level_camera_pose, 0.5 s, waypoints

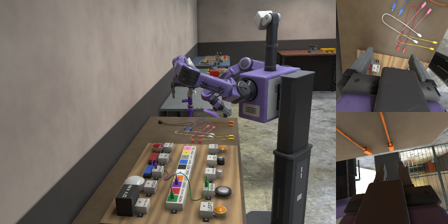R 397 677 2124, 73 66 -14, 19 0 98, 32. L 66 467 1857, 4 98 21, 99 -1 -14, 94. Base. Camera 749, -1 29 96, 100 4 0
R599669781573566486519500598032 L517617714504598521599499486094 B500500500

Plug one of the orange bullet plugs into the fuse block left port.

R601682782577562485518500598032 L517617714503598521599500486094 B500500499
